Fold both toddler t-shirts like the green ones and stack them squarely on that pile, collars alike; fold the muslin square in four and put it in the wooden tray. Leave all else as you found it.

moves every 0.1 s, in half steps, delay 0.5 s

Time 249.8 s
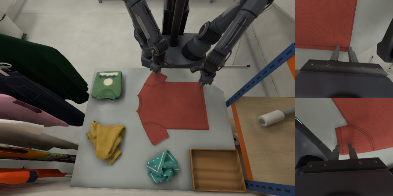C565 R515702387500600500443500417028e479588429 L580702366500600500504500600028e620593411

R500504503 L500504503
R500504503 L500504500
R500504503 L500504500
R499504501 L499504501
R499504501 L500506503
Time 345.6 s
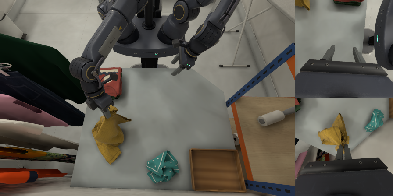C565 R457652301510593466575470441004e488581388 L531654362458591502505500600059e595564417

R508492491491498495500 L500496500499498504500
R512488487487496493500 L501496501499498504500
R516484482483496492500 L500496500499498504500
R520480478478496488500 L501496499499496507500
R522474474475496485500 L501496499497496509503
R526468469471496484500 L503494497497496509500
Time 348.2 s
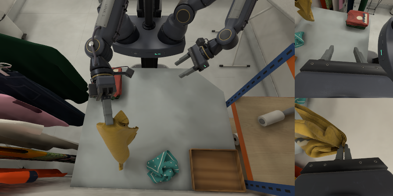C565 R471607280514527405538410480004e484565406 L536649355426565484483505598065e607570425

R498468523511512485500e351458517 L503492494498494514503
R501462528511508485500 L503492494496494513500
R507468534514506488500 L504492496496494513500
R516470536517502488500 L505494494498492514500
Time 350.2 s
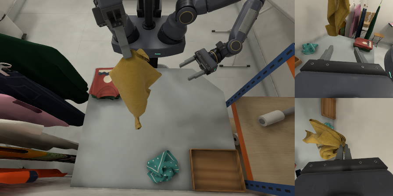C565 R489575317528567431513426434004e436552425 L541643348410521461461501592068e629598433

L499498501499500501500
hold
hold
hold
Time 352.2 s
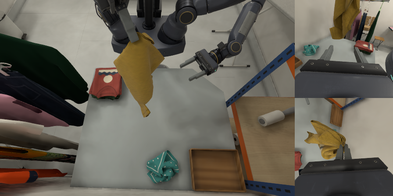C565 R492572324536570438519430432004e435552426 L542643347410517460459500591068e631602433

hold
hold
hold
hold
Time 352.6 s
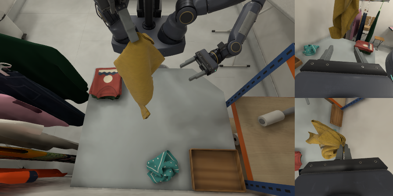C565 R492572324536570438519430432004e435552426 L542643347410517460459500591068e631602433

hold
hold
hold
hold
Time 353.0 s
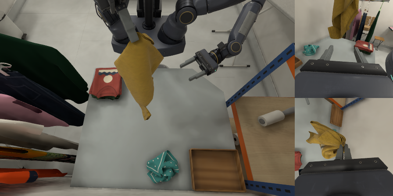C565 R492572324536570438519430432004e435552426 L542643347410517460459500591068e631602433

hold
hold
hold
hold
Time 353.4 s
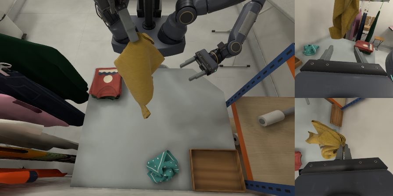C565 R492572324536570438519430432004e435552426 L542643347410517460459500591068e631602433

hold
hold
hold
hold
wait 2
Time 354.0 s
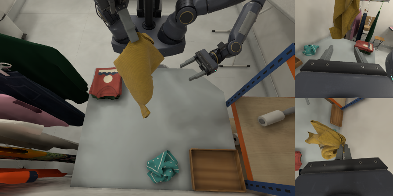C565 R492572324536570438519430432004e435552426 L542643347410517460459500591068e631602433

hold
hold
hold
hold
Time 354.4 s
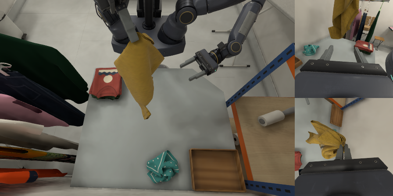C565 R492572324536570438519430432004e435552426 L542643347410517460459500591068e631602433

hold
hold
hold
hold
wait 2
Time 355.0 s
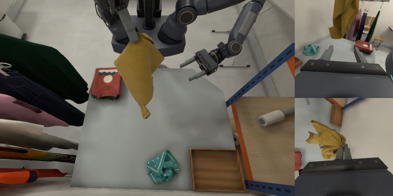C565 R492572324536570438519430432004e435552426 L542643347410517460459500591068e631602433

L490490507500496500500
L479476514499490501500
L465458520497484503500
L457448523496478504500
L453442524497476506500
L451440523497476506497
L450440519496476504500
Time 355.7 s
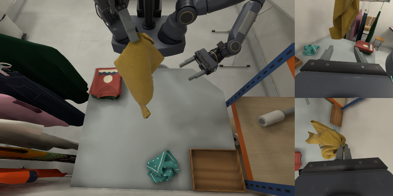C565 R493572324536570438519430432004e435552426 L540641348411517458457500590068e631601434

L450442516496474504496
L451442512496476504500
L454442509497476503500
L452442505497476503500
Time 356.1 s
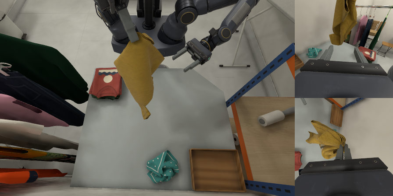C565 R492572324536570438519430432004e435552426 L531629353419513443442500582068e632606440

L451442503496476502500
L450442498496478502500
R499498504 L452444496496478502500e427408414
L452442493497476503500e417398428
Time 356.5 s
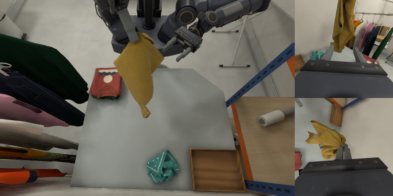C565 R492572324536570438519430432004e435552426 L522619355428509431431500572064e635616432

L454446490497478503500e415400451
L464454491496482502500e428420474
L474468495497488500500
L489484498499494501500
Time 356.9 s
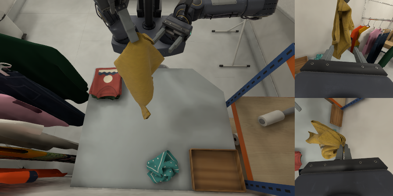C565 R492572324536570438519430432004e435552426 L512607355440507420420500560064e627607410

L497494500
hold
hold
hold
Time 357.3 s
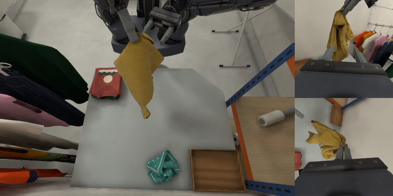C565 R492572324536570438519430432004e435552427 L503597353452504412412500548064e610587399

hold
hold
hold
hold
hold
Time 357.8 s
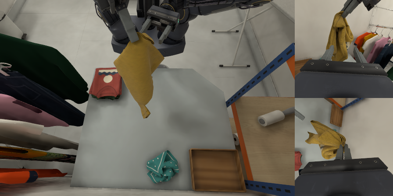C565 R492572324536570438519430432004e435552426 L503596352454504412411500546064e607584398

hold
L494500492499500499497
L491502481
L485502469
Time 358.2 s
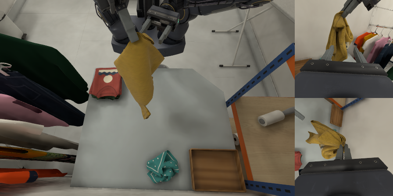C565 R492572324536570438519430432004e435552426 L503596352453504412412500547064e607584398

L483502462500500500489
L480502460e482510470
L480504460500500500495e483512468
L479504458e483512468
L482502461501500499497e485514472
L485502467e489514476
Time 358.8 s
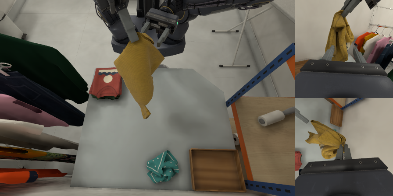C565 R492572324536570438519430432004e435552426 L501597348453503412411500547061e605584396

L488502475e489510482
L492500488e494504489
Le498502496
hold
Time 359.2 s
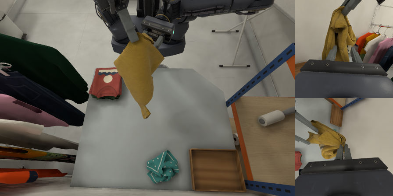C565 R492572324536570438519430432004e435552427 L497597339454503411411500546045e601586390

L500500503500500500486
hold
hold
hold
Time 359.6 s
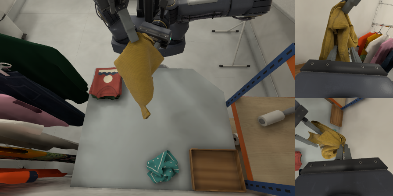C565 R492572324536570438519430432004e435552427 L494598333454504412412501547042e599588386

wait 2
L500498503499500501490
L500498503499500501490
L500500503500500500496
hold
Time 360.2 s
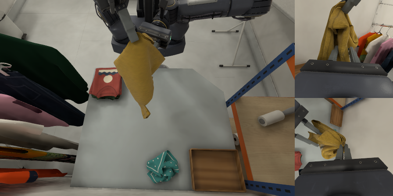C565 R492572324536570438519430432004e435552427 L494598333453504412412501547028e599588386

L500498503
hold
hold
hold
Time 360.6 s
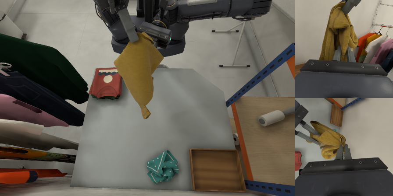C565 R492572324536570438519430432004e435552427 L494598333453504412412500547018e599588386

L499498501500500500493
L499498501500500500493
L500498503500500500495
hold
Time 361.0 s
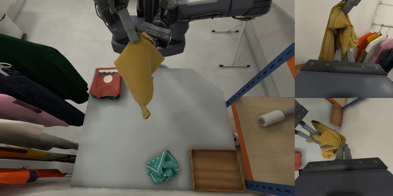C565 R492572324536570438519430432004e435552427 L494598333453504412412500547014e599588386

hold
hold
hold
hold
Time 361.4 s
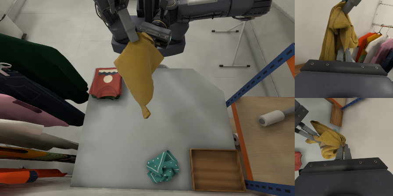C565 R492572324536570438519430432004e435552427 L494598333453504412412500547004e599588386

hold
hold
hold
hold
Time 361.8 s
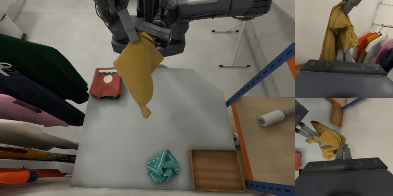C565 R492572324536570438519430432004e435552427 L494598333453504412412500547004e599588386

hold
hold
hold
hold
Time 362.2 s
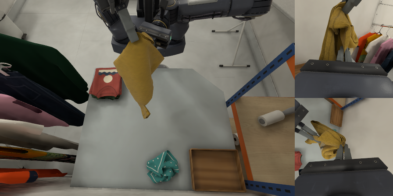C565 R492572324536570438519430432004e435552427 L494598333453504412412500547003e599588386

hold
hold
hold
hold
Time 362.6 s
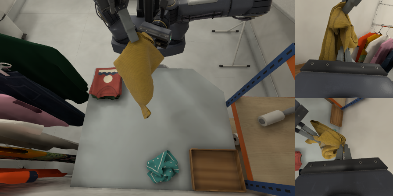C565 R492572324536570438519430432004e435552427 L494598333453504412412500547003e599588386

hold
hold
hold
hold
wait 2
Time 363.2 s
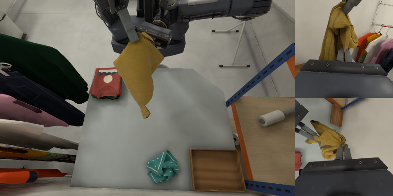C565 R492572324536570438519430432004e435552427 L494598333453504412412500547003e599588386

hold
R500498503501500501516
hold
R500498503500500500500
hold
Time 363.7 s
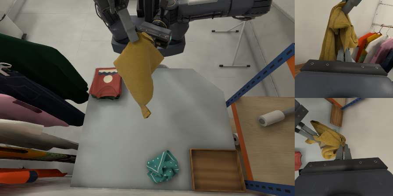C565 R492572324536570438519430432004e435552427 L494598333453504412412500547003e599588386

hold
hold
R499500501500500500525
hold
hold
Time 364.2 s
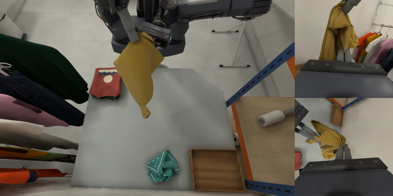C565 R493572324536570439520430431008e435552426 L494598333453504412412500547003e599588386

hold
hold
R497496503
R493494505
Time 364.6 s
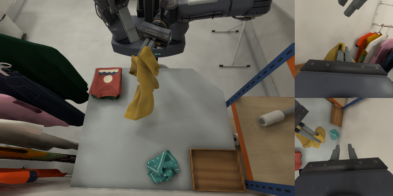C565 R492572324536570438520430431033e435552426 L494598333453504412412500547003e599588386

R489490506500500500503
R485488508500500500505
R482486508
R476484508500500500508
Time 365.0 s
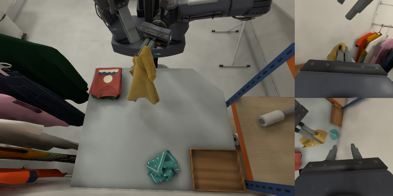C565 R492572324536570438520430431045e435552426 L494598333453504412412500547003e599588386

R472484510
R469484512500500500503
R468486514 L499498501499502501500
R467488515 L499496501497504503500
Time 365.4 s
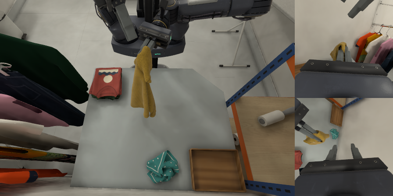C565 R490570325536570439520430431045e434552427 L494598333453504412412500547003e599588386

R467492515 L500494500497506506500
R469494515500500500504 L501494499497506506500
R471496517499502499500 L501492496497508509500
R470498518498506496500 L498490496497512509500
